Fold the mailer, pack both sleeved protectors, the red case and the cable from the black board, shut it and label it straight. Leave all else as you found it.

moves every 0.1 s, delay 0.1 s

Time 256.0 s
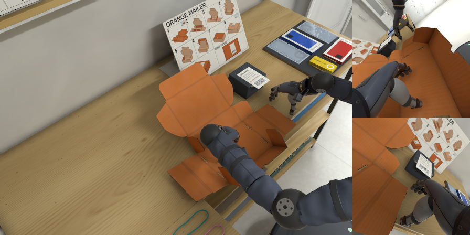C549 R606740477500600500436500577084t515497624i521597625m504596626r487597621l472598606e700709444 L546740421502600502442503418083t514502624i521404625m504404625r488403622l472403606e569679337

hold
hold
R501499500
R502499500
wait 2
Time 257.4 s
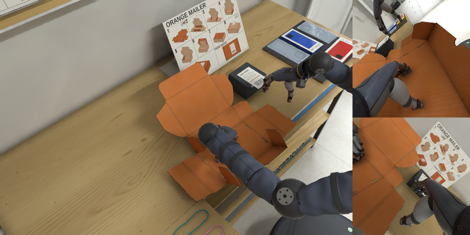C549 R596722475503600500417503556084t515497624i521597625m504596626r487597621l472598606e688708457 L545744424501600502440502420086t516505624i521404625m504404625r488403622l472403606e570679344

R483495509499483499500 Lt498496501
R483495509499483498500
R482496508499483498500 L499510497t498496501
R482496508499483498500 Lt498495501
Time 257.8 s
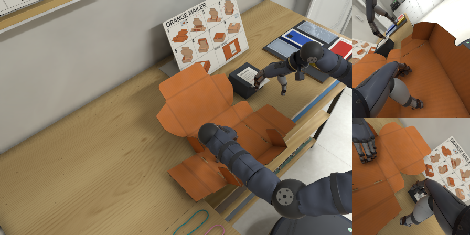C549 R589720479506600500406506533084t515497624i521597625m504596626r487597621l472598606e682704466 L545744424501600502440502420086t516505624i521404625m504404625r488403622l472403606e570679344

R483496508499483499500 Lt497495501
R483496509499483499500
R482498509499483498500 Lt497494501
R482502510499483498500
